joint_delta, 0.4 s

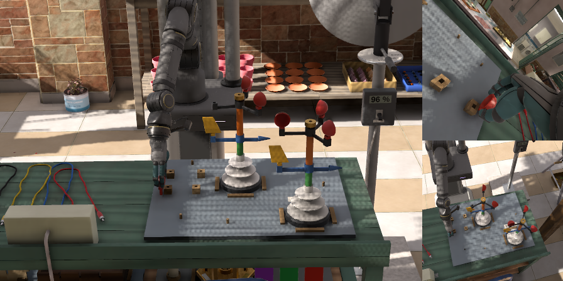R joints -7 35 -15 101 41 10 -36, 580 -36 922, -1 0 -100, 100 -9 -1, 33, tips 13 16 104, 17 64 106, 4 61 105. Torso joints 587. Base. Camera 2282 190 1891, -89 -4 -45, -3 100 -3

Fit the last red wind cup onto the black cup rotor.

R501501501500500499499483t500505499i500495499m500498500 B500500500
